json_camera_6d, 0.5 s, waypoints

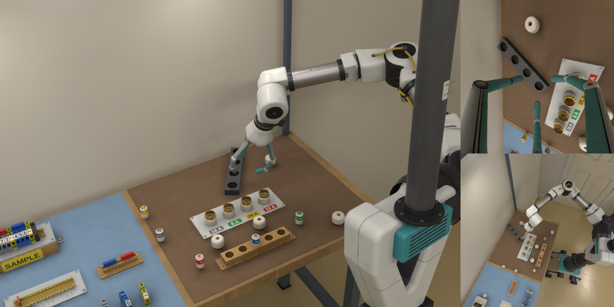R 48 35 1626, -23 59 78, 11 81 -58, 70, tips 0 -41 199, 36 21 199, -36 21 199. Base. Camera 1090, -5 -81 -59
{"arm": {"position": [0.048, 0.035, 1.626], "rotation": [0.967, 0.043, 0.251, 0.114, 0.808, -0.578], "gripper": 0.070, "thumb": [0.000, -0.041, 0.199], "index": [0.036, 0.021, 0.199], "middle": [-0.036, 0.021, 0.199]}, "base": [0.000, 0.000, 0.000]}

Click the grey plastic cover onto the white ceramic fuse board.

{"arm": {"position": [0.042, 0.004, 1.642], "rotation": [0.982, 0.105, 0.159, -0.028, 0.905, -0.424], "gripper": 0.070, "thumb": [0.000, -0.041, 0.199], "index": [0.035, 0.020, 0.199], "middle": [-0.035, 0.020, 0.199]}, "base": [0.000, 0.000, 0.000]}
